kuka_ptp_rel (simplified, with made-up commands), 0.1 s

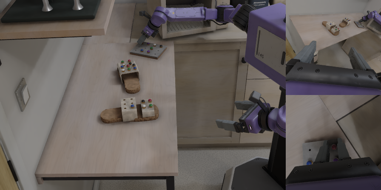R joints 134 120 54 98 26 79 15, 384 -724 37, 38 -46 -80, -77 -64 0, 26. L joints 152 1 -30 104 113 -110 89, 517 248 255, 29 -88 -38, -93 -35 9, 94. Torso joints 761. Camera 1109 972 1024, -31 -74 -59, -90 43 -7

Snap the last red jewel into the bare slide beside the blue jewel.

R: PTP_REL {A1 -0.06, A2 0.10, A3 0.06, A4 0.13, A5 -0.06, A6 0.04, A7 0.00}
R: GRIP(0.0)
